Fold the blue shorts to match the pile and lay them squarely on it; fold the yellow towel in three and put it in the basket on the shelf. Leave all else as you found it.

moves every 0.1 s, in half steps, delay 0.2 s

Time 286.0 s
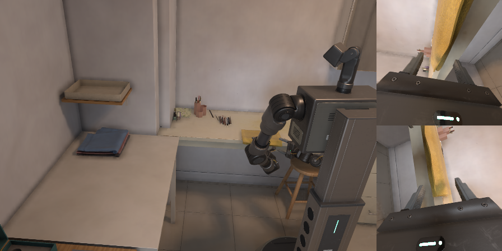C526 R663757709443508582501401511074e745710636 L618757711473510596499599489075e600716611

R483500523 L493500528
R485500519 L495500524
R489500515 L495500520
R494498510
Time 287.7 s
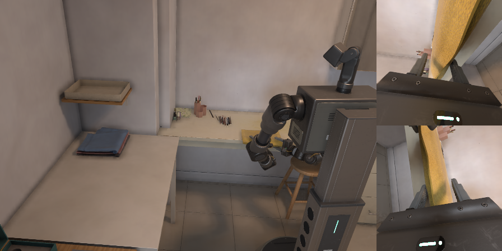C526 R659757715443508582501401511053e738709637 L616757718473510596499599489051e602714615

hold
R500500500500500500494 L500500500500500500494
hold
R500498500500500500494 L500500500500500500494
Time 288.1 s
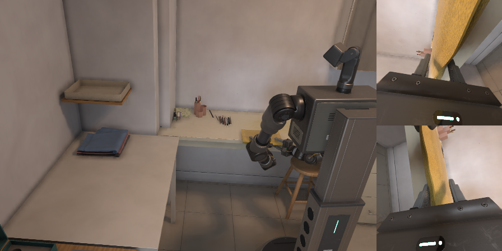C526 R659757715443509582501401511041e738709637 L616757718473510596499599489039e602714615

hold
R500500500500500500494 L500500500500500500494
hold
R500500500500500500494 L500498500500500500494
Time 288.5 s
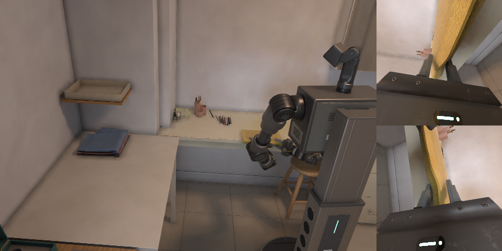C526 R659757715443509582501401511029e738709637 L616757718473510596499599489027e602714615

hold
R500498500500500500494 L500500500500500500494
hold
R500500500500500500494 L500500498500500500494
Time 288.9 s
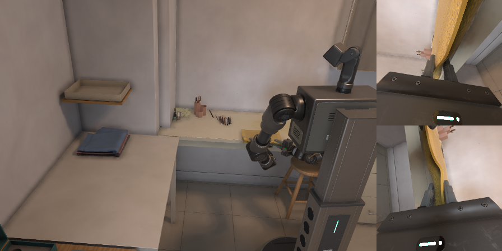C526 R659757715443509582501401511020e738709637 L616757718473510596499599489019e602714615

hold
L500502500500500500494
hold
R500500500500500500494
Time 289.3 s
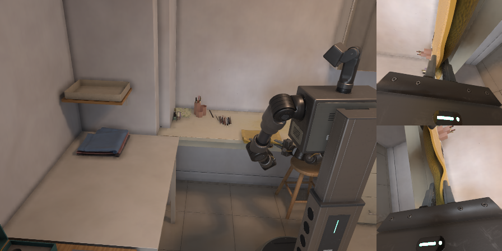C526 R659757715443509582501401511018e738709637 L616757718473510596499599490014e602714615

hold
L500500500500500500495
hold
L500502500498500500504
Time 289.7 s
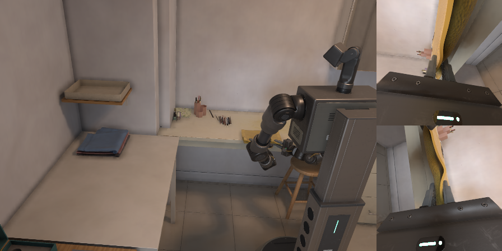C526 R659757715443508582501401511018e738709637 L616757718473509596499599490014e602714615

hold
hold
R500500498 L500500498500500498500
hold
R500502496 L500502496
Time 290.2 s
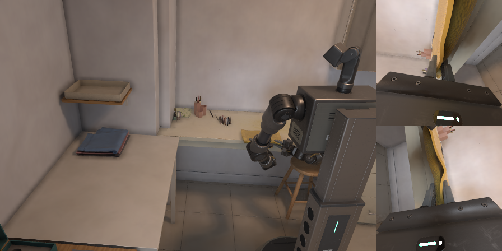C526 R659757715443508582501401511018e738709637 L616757718473510596499599490013e602714615

hold
R500500496 L498502496
L498502496
R500500496 L498502496
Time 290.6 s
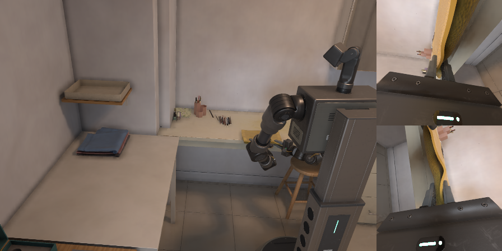C526 R659757715443508582501401511018e738709637 L616757718473509596500600490013e602714615

L498502496
R500500496 L498500496
L500502496
R500500496 L500502496
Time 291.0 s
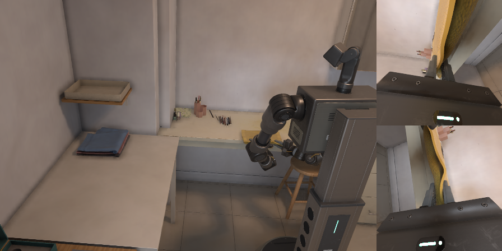C526 R659757714443508582501401511018e739709637 L616757717473510596500599490013e601714614

L500502496
R500500496 L498500496
R500500496500500500504 L498500496
hold
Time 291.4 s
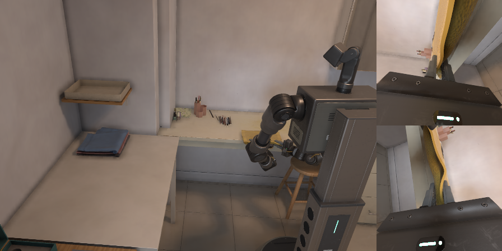C526 R659757713443508582501401511017e739709637 L616757716473510596500599490013e601715614

L500502498
hold
hold
hold
hold
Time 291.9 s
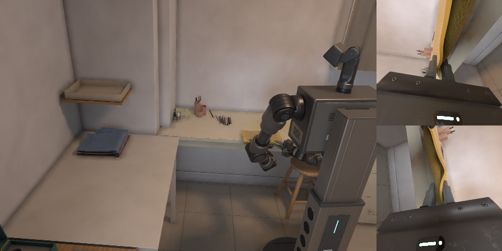C526 R659757713443508582501401511017e739710637 L616757716473510596500599490013e600715613

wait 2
R500498498 L500498500
R500488498e498486504 L500488500e498486504
R500474500e496470504 L500474500e500470504
R500458502e496458502 L500460500e500458502
R500448500e504454502 L498450498500500500504e496454500
R500442498e510450504 L498442498e490452500
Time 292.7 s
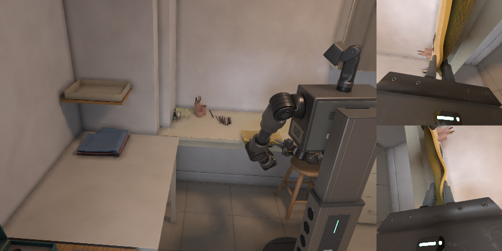C526 R659753713443508582501401511017e739705637 L616753716473510596500599490013e600710614

R500444498e508452504 L500444500e492454500
R500452500e502454502 L500450500e498456500
R500456500e498456500 L500456500e502456500
R500458500e498456498 L500456500e502456500
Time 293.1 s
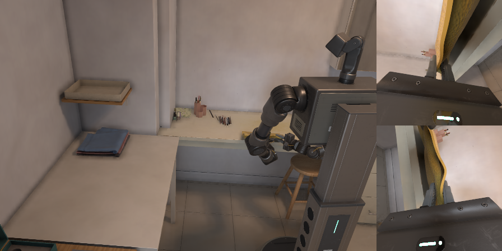C526 R659742713443508582501401511017e741695638 L616742716473510596500599489012e598700614

R500458498e498456498 L500456500e502456500
R500456500e500456500 L500454500e502456500
R500454500e500456500 L500456500e500456500
R500456500e500456500 L500458500e502456500
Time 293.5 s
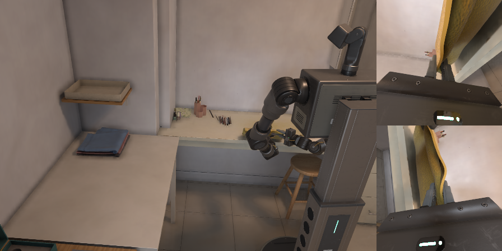C526 R659733713443508582501401511017e740685638 L616733716473510596500599490012e599691614

R502458500e500456500 L500458500e502456500
R500458500e496456498 L500458498e504456500
R500466500e488460493 L500466498e510456500
R500480498e488472493 L500480500e510470500
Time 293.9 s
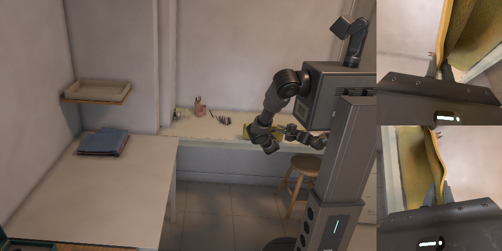C526 R659724713443508582501401511017e740676638 L616724716473510596500599490012e599682614

L500492500
hold
hold
hold
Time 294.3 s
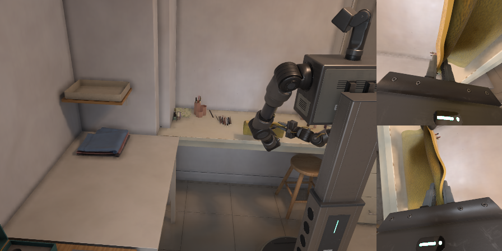C526 R659721713443508582501401511017e739673637 L616721716473510596500599490012e600678614

hold
hold
hold
hold
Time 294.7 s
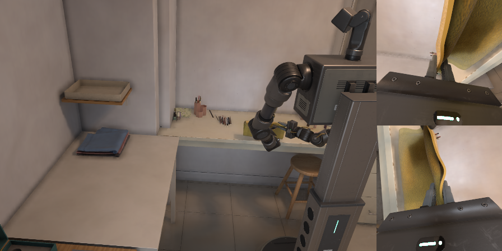C526 R659721713443508582501401511017e739673637 L616721716473510596500599490012e600678614

R502488506494500500492 L500488506496500502492
R501478512490500502500 L499476512490500502500
R503468518486500501500 L499468518486500501496
R503468518482500501500 L499468518484500501500
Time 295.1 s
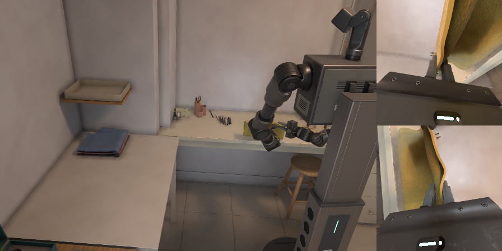C526 R659719714444510582501401513017e742671639 L616719716473512596499599488010e597677615

R501462520480500501500 L501462520482500501496
R501460520480500501500 L501458520480500501500
R503456522480500501500 L501454522478500501500
R503450522478500501500 L501450524476500501500
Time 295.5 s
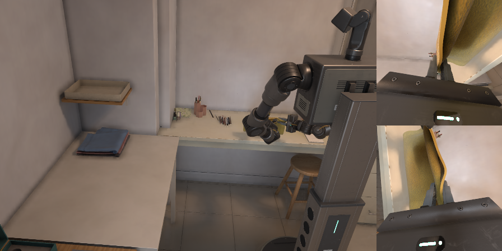C526 R659713718443520580502403525016e750666646 L616713720473523594498597476009e590674618

R503444524478500501500 L501444526478500503500
R503442522478502501500 L501442528480502503500
R503440520484508503500e520462531 L500438532484508503500
R501436516488512503500 L500434536488512503500
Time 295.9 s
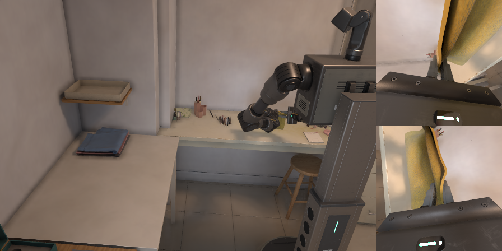C526 R659702722443531576503408539016e757658653 L616702725473536589497592462009e585669624

R499434516492514504500 L500430538490514503500
R499430516492516504500 L500428538490516502500
R499430514492516504500 L502428538492516502500
R501426516492516502500 L504424540492516504500
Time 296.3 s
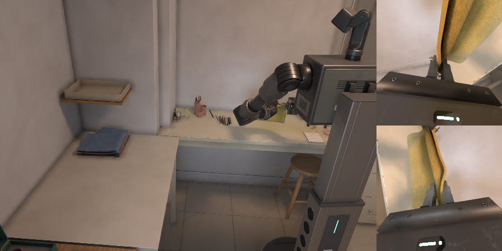C526 R659689726449536578508412546016e758652658 L617689732479543588492589454009e579663628

R501426516492516502500 L504424540492516504500
R499424516492516504500 L504422540490516503500
R499422516492516504500e483480517 L504424538490516503500
R499422514492514504500 L504422538492514504500
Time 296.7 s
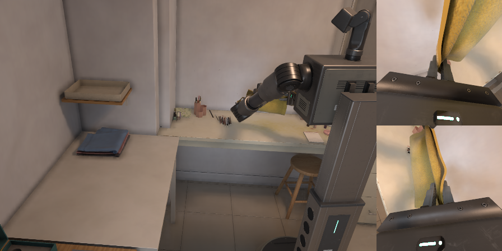C526 R659674729457540581515415550016e756649661 L618673740488548587485586451009e579660632

R499422514492514504500 L504424536492514502500
R497422514492516502500 L504424536492514502500
R497424514492516502500 L504426534492514504500
R497424512492514502500 L504428532492514504500
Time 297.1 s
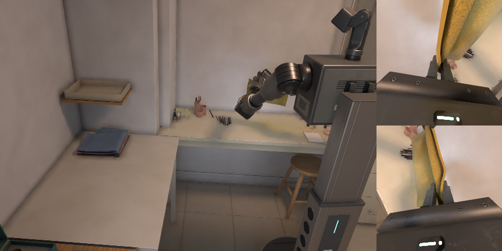C526 R659659732464544583523418553016e750647663 L619658748496553585478582448009e588657639

R497426512492514504500 L506428532492514502500
R498428510494514504500 L507430530492514502500
R498430510494512502500 L507432528492512504500
R500430510494512502500 L507432526492512504500
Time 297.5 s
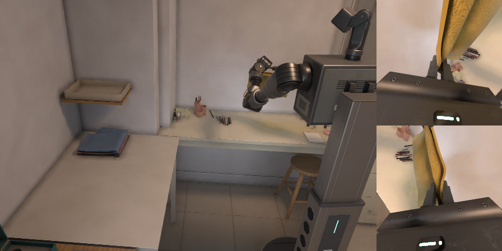C526 R658644735472548583529422555015e737648663 L619643754504557582471579446009e598649649

R498432510494512502500 L507438526494510502500
R498434510496512502500 L507442524494510502500
R498440508496510502500 L505444522494508502500
R498442506496510502500 L505446520494508502500
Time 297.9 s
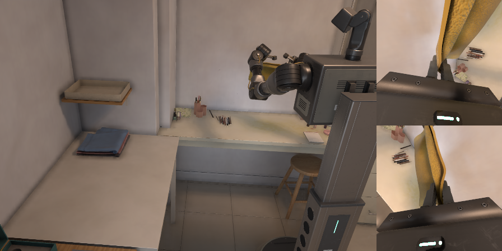C526 R657630737477551583535425556015e725644664 L620629760509561579465576445009e604636657

R498448506496508500500 L507452518496508502500
R498450506498508500500 L507454516496508502500
R498454504498508502500 L505460514496508502500
R498460504498506502500 L503466512496506502500
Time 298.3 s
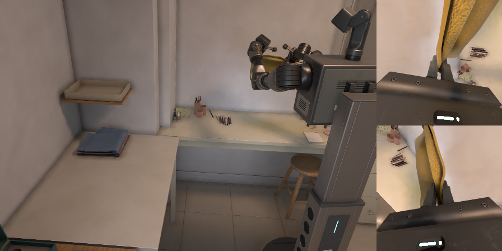C526 R657619739482554582539427556015e717638666 L621619763513564576461574445009e606624663

R498476502498504500500 L504480508
L502492504
hold
R502498498
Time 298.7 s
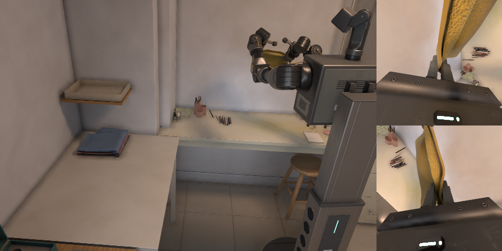C526 R656613740485555582542428556015e714634667 L622613765515565574459572445009e606617665

hold
hold
hold
hold
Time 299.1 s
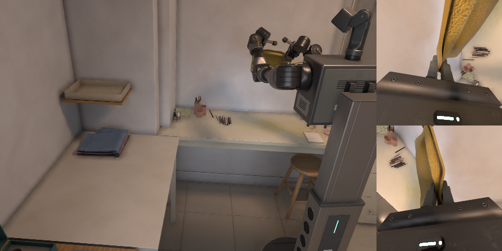C526 R657613740485555582542428556015e714634667 L622612765515565574459572445009e606617665

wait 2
B500500504
B500500510
B500500517
B500500522
R494500498 L496504500 B500500528
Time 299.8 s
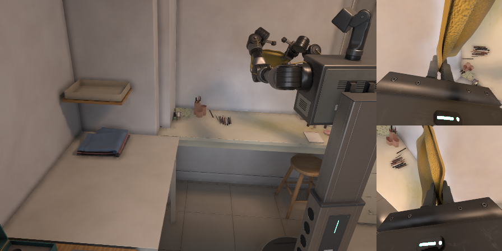C526 R653613739483555582540428557015e712634668 L617612764513565575460572444009e604617663

B500500534
L498504500 B500500540
L498502498 B500500545
B500500550
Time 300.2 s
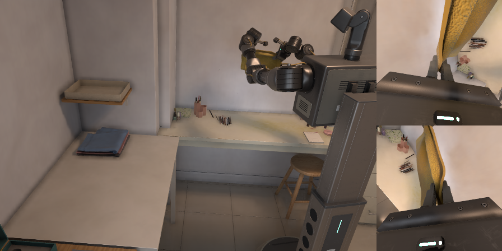C526 R635613736475555580535428561015e701634671 L597612757505565576466572440009e594617655

B500500555
R498498496 L498504500 B500500560
B500500564
R498498496 B500500569
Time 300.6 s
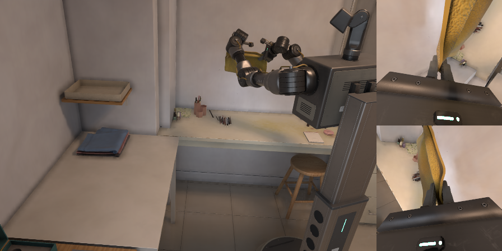C526 R608613727462555574525428565015e683634673 L567612742493565576475572435009e580617641

L500502498 B500500573
B500500575
L500502498 B500500577
B500500581
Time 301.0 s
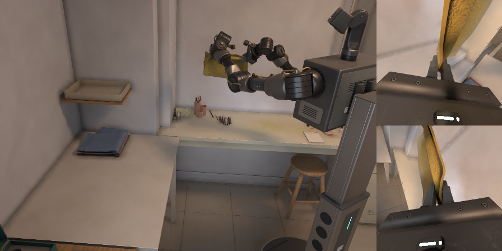C526 R574613708448555565510428569015e660634672 L531613714478565572489572432009e566617618

R500498498 L500502500 B500500584
B500500585
B500500588
B500500588
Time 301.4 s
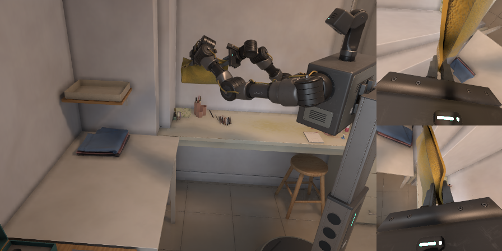C526 R541613679434555550493428570015e633633664 L499613674461565565506572431009e556617589

R502496496 B500500587
R504496498500498502500 B500500588
B500500587
B500500586
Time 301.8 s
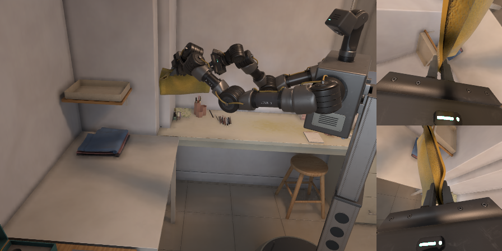C526 R516613639423555531475428565015e609634649 L476613623445565552524572435009e553617557

R502498498502500500495 B500500584
B500500583
B500500581
B500500579
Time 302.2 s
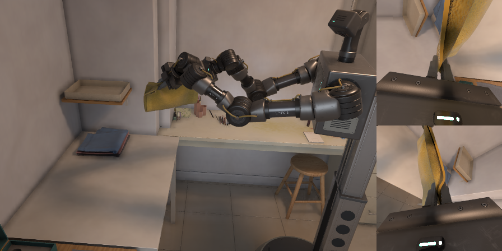C526 R502613596417555511460428556010e589633629 L467613571434565537540572443009e558617526

R504498500500500500496 B500500575
L502498502 B500500573
R502498502 B500500569
B500500564
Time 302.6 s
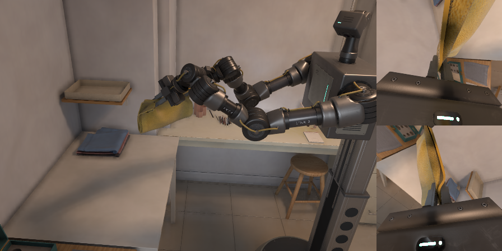C526 R499613556417555492448428546010e576634608 L470613524427565521551572454009e569617500

R502498502 B500500560
B500500555
B500500550
L500498504 B500500544
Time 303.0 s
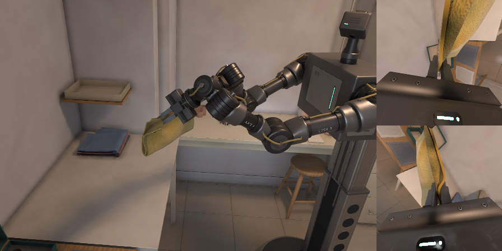C526 R503613523420555477441428536009e569633588 L480613487425565508559572464009e582617481

R502500504 B500500539
R500500504498500500500 B500500534
R500500504 L500500502 B500500528
R500500504500500500500 B500500521
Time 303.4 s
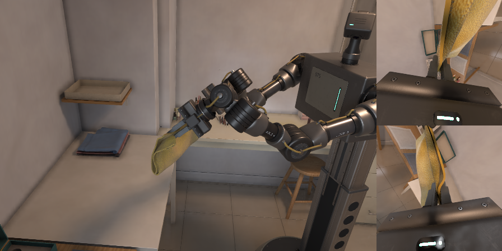C526 R509613503423555468437428529009e567634576 L491613464424565499563572471009e593617470

L500500504 B500500515
R500498506 L498500506 B500500510
L498500504
B504500500
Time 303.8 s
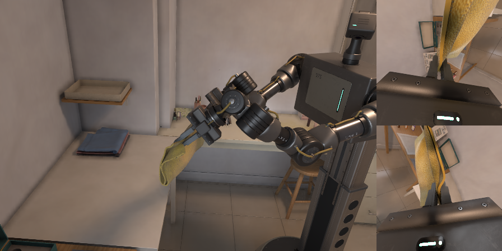C526 R512613495424555464436428526009e566634570 L496613455424565495564572474009e597617466

B512500499
B520500499
B527500499
B535500499
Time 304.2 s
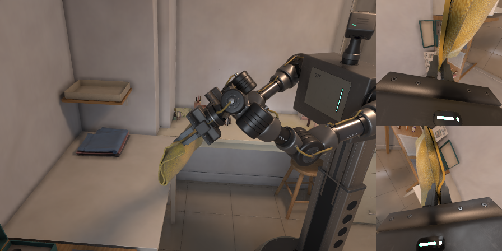C526 R509612494424554464436428526009e562634569 L493612454424565495564572474009e593617465

R494504498 B541500500
B547500500
B552500499
B557500499
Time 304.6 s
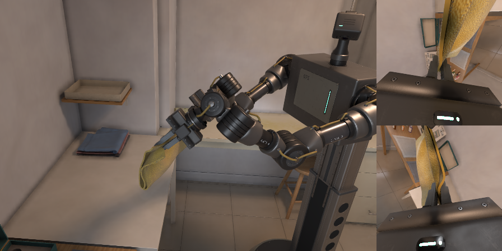C526 R492613488424555464436428526009e547634563 L476613448424565495564572474009e577617459

B561500499
B564500499
B564500499
B566500500
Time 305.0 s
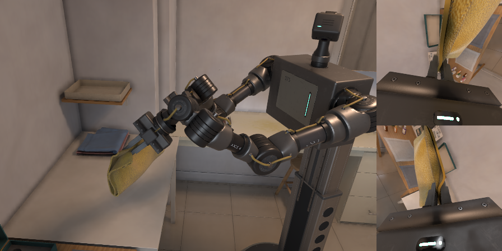C526 R468613479424555464436428526009e523634554 L452613439424565495564572474009e553617450

L504496500500500500500 B566500500
B563500499
L500500500 B561500499
B558500499
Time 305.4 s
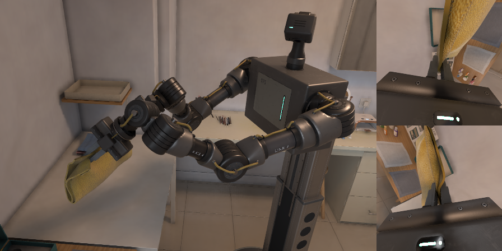C526 R441613470424555464436428526009e497634545 L425613430425565496564572474009e527617440

B555500500
B550500500
B544500500
B538500499
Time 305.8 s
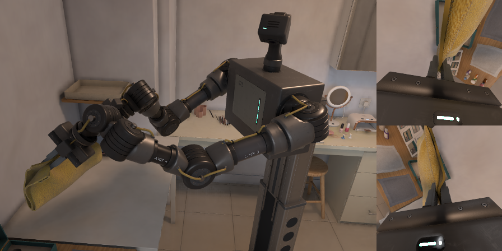C526 R419613462424555464436428526009e475634537 L403613422425566496564572474009e505617432

B531500499
B523500500
B515500500
B507500500
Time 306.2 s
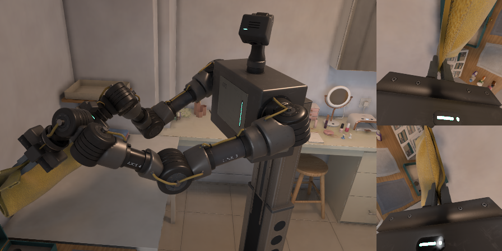C526 R405613457424555464435428526009e462634532 L389613417425566496564572474009e492617428

B502500497
B501500489
B502500478
L496500504 B503500468
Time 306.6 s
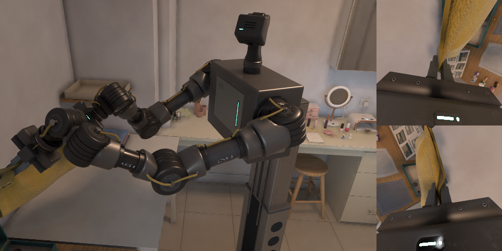C526 R404613458424555465436428527009e460634533 L387613419424565497563572473009e489617428

R494502508 B504500458
R496502508 L494502506 B505500449
L500500506 B505500441
B506500435
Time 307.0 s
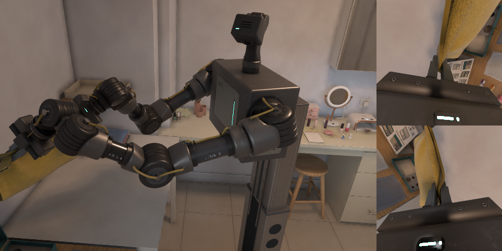C526 R395613478420555474440428534009e461634545 L374613441425566506560572466009e477617438

L504496502 B507500428
R502498504 L500498504 B507500424
B507500421
R500500504 B508500419
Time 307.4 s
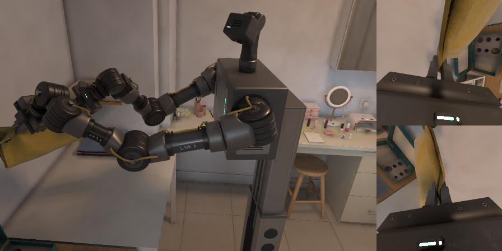C526 R388613515417555491448428546009e465634567 L359613483427566521552572455009e459617459

B508500418
B508500418
B508500420
B507500422
